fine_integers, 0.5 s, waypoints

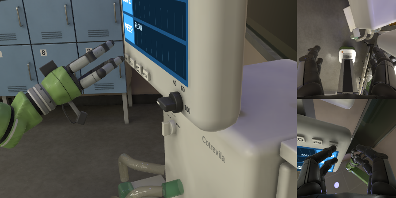R 587 -149 1150, 78 50 38, -40 86 -31, 49, tips 19 -32 146, 18 32 147, -18 33 147, -18 -33 146. L 637 33 1245, 0 0 -100, 0 -100 0, 126, tips 18 74 147, 18 -74 147, -18 -74 147, -18 74 147. Camera 710 -836 1339, -6 92 -39, 100 4 -5
58656,-14882,115019,-5205,10579,1980,4890,1856,-3241,14639,1842,3249,14659,-1842,3268,14653,-1842,-3301,14648,63653,3335,124474,-31405,-10,11,12610,1842,7402,14656,1842,-7410,14652,-1842,-7410,14652,-1842,7410,14652

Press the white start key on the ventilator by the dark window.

55932,-16148,114069,-5233,10624,1978,4994,1874,-3264,14660,1842,3276,14661,-1842,3303,14658,-1842,-3263,14657,63592,3419,124494,-31416,-11,1,12610,1842,7402,14656,1842,-7410,14652,-1842,-7410,14652,-1842,7410,14652
